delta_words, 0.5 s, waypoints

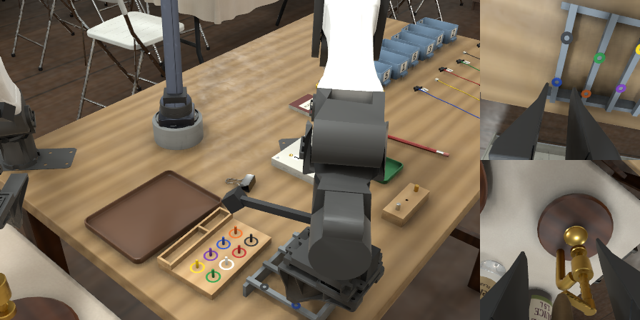R -332 452 524, -1 100 -6, 100 1 5, 75. L 67 521 466, 0 100 -1, 62 0 78, 25. Camera 577, -1 57 82, 100 1 0

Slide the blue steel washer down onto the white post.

L down 4 near 5 tipnear 1 ccw 1
